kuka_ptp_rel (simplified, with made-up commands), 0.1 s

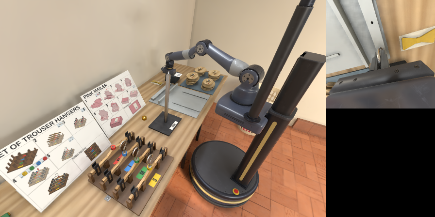R joints 0 82 30 0 68 75, 722 3 69, 1 0 -100, 97 26 1, 5. Torso joints 544. Base. Camera -177 1029 776, 54 -58 -60, -71 -70 4

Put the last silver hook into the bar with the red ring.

PTP_REL {A1 -0.07, A2 -0.68, A3 0.34, A4 0.00, A5 0.33, A6 0.07}
GRIP(0.0)
